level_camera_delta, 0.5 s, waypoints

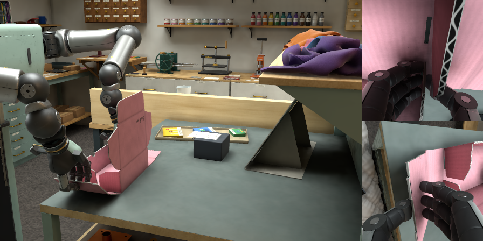R -282 429 931, 15 87 48, 24 -50 83, 0, tips 0 -13 143, 23 4 145, 0 4 145, -23 5 145. L -158 476 1230, 36 92 -13, 28 3 96, 0, tips 0 9 145, 23 -6 142, 0 -7 146, -23 -6 146. Base. Camera 1352, 0 26 96, 100 0 0

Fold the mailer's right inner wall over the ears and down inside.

R521450573452500514500t500520489i500488494m500488494r500490496 L501512503501501498500t500487494i500504501m500505498r500506497 B500500500
